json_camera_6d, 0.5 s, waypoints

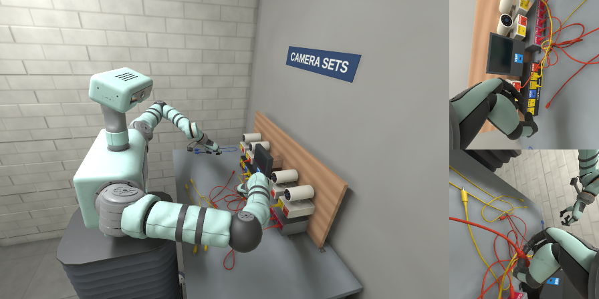R 96 220 945, 24 68 69, -69 -39 61, 2, tips 15 29 90, 16 47 91, 5 38 52. L -60 26 1157, 4 54 84, -98 -12 13, 12, tips 14 -22 91, 14 -57 92, 5 -37 62. Base. Camera 779, 5 -87 -48
{"right": {"position": [0.096, 0.220, 0.945], "rotation": [-0.684, 0.624, -0.378, -0.690, -0.386, 0.613], "gripper": 0.002, "thumb": [0.015, 0.029, 0.090], "index": [0.016, 0.047, 0.091], "middle": [0.005, 0.038, 0.052]}, "left": {"position": [-0.060, 0.026, 1.157], "rotation": [-0.173, 0.834, -0.523, -0.984, -0.122, 0.130], "gripper": 0.012, "thumb": [0.014, -0.022, 0.091], "index": [0.014, -0.057, 0.092], "middle": [0.005, -0.037, 0.062]}, "base": [0.000, 0.000, 0.000]}

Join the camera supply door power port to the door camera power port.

{"right": {"position": [0.181, 0.209, 0.974], "rotation": [-0.898, 0.436, -0.061, -0.286, -0.472, 0.834], "gripper": 0.000, "thumb": [0.017, 0.042, 0.083], "index": [0.018, 0.034, 0.081], "middle": [0.005, 0.037, 0.053]}, "left": {"position": [-0.060, 0.026, 1.157], "rotation": [-0.178, 0.835, -0.520, -0.983, -0.125, 0.136], "gripper": 0.012, "thumb": [0.014, -0.022, 0.090], "index": [0.014, -0.057, 0.092], "middle": [0.005, -0.037, 0.061]}, "base": [0.000, 0.000, 0.001]}
